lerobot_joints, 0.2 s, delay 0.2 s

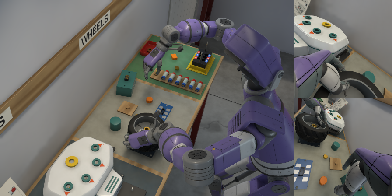R joints 108 66 -79 104 96 -59 -12, 519 -228 1022, -1 0 -100, 67 74 0, 33, tips 15 14 125, 15 79 125, 6 43 74, -10 40 66. L joints -49 128 50 124 27 -48 164, 535 123 968, 33 -67 -67, -76 -61 23, 23, tips 16 -29 123, 22 -64 125, 4 -69 125, -12 -68 121. Torso joints 441. Base. Camera 369 1076 2149, 9 -71 -70, -98 -19 7
{"right_j1.pos": 108.2, "right_j2.pos": 66.1, "right_j3.pos": -79.4, "right_j4.pos": 103.6, "right_j5.pos": 96.0, "right_j6.pos": -58.9, "right_j7.pos": -12.1, "right_grip.pos": 34, "right_thumb_x.pos": 15.1, "right_thumb_y.pos": 13.7, "right_thumb_z.pos": 124.6, "right_index_x.pos": 14.8, "right_index_y.pos": 79.3, "right_index_z.pos": 125.1, "right_middle_x.pos": 5.9, "right_middle_y.pos": 43.4, "right_middle_z.pos": 74.0, "right_ring_x.pos": -9.9, "right_ring_y.pos": 40.2, "right_ring_z.pos": 66.1, "left_j1.pos": -48.6, "left_j2.pos": 128.0, "left_j3.pos": 50.4, "left_j4.pos": 123.9, "left_j5.pos": 26.7, "left_j6.pos": -48.1, "left_j7.pos": 164.0, "left_grip.pos": 24, "left_thumb_x.pos": 15.8, "left_thumb_y.pos": -28.6, "left_thumb_z.pos": 123.5, "left_index_x.pos": 21.9, "left_index_y.pos": -64.2, "left_index_z.pos": 125.1, "left_middle_x.pos": 4.3, "left_middle_y.pos": -68.8, "left_middle_z.pos": 125.0, "left_ring_x.pos": -12.4, "left_ring_y.pos": -68.0, "left_ring_z.pos": 120.5, "t1.pos": 440.9, "forward.pos": 0.0, "left.pos": 0.0, "turn_left.pos": 0.0}

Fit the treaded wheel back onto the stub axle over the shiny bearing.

{"right_j1.pos": 108.2, "right_j2.pos": 66.1, "right_j3.pos": -79.4, "right_j4.pos": 103.7, "right_j5.pos": 95.9, "right_j6.pos": -58.9, "right_j7.pos": -12.0, "right_grip.pos": 34, "right_thumb_x.pos": 15.2, "right_thumb_y.pos": 13.3, "right_thumb_z.pos": 124.6, "right_index_x.pos": 14.8, "right_index_y.pos": 78.7, "right_index_z.pos": 125.1, "right_middle_x.pos": 5.8, "right_middle_y.pos": 43.5, "right_middle_z.pos": 74.0, "right_ring_x.pos": -9.8, "right_ring_y.pos": 40.2, "right_ring_z.pos": 66.2, "left_j1.pos": -49.6, "left_j2.pos": 128.0, "left_j3.pos": 50.3, "left_j4.pos": 122.9, "left_j5.pos": 26.5, "left_j6.pos": -46.7, "left_j7.pos": 164.2, "left_grip.pos": 8, "left_thumb_x.pos": 27.3, "left_thumb_y.pos": -77.6, "left_thumb_z.pos": 94.5, "left_index_x.pos": 19.5, "left_index_y.pos": -31.2, "left_index_z.pos": 108.1, "left_middle_x.pos": 4.6, "left_middle_y.pos": -48.4, "left_middle_z.pos": 115.3, "left_ring_x.pos": -12.0, "left_ring_y.pos": -59.8, "left_ring_z.pos": 118.2, "t1.pos": 441.0, "forward.pos": 0.1, "left.pos": 0.0, "turn_left.pos": 0.0}
